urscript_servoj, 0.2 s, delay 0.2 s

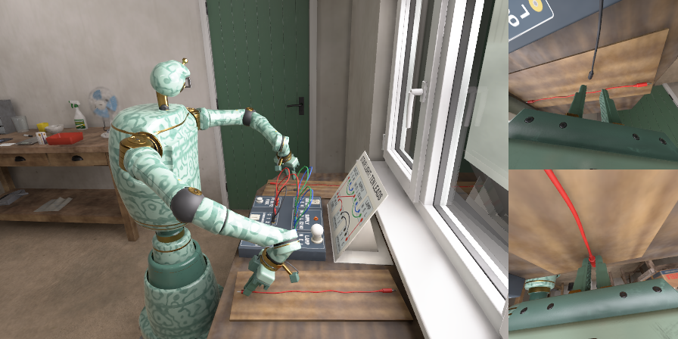R joints 82 42 -106 59 140 -116 -130, 438 -391 25, -57 -5 -82, 9 -100 0, 10. L joints 92 43 -102 97 95 -105 149, 534 296 108, 18 36 -92, -84 53 4, 25. Torso joints 315. Base. Camera 623 -1115 717, -17 91 -37, 98 16 -7
servoj([1.4273, 0.7352, -1.8585, 1.0342, 2.4394, -2.0268, -2.2739]) # right
rq_move(231) # right
servoj([1.5971, 0.7458, -1.7816, 1.6879, 1.6663, -1.8252, 2.6015]) # left
rq_move(196) # left
set_torso([0.315])
set_base([0.000, 0.000, 0.0000])

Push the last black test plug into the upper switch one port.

servoj([1.4266, 0.7343, -1.8585, 1.0318, 2.4407, -2.0277, -2.2748]) # right
rq_move(255) # right
servoj([1.5548, 0.7244, -1.7726, 1.5848, 1.6115, -1.7650, 2.6282]) # left
set_base([0.000, 0.000, 0.0003])
